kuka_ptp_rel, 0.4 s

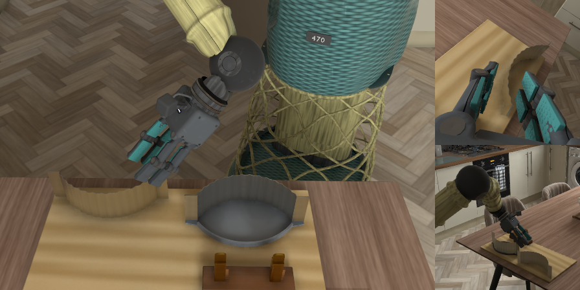R joints 133 25 46 116 80 80 128, 743 -168 136, 47 -49 -73, -72 -69 1, 39. Torso joints 457. Camera 1210 146 710, -67 -27 -69, -39 92 2

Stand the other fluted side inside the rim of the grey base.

PTP_REL {A1 -0.70, A2 3.32, A3 -2.51, A4 -0.34, A5 -4.70, A6 -3.67, A7 -3.28}
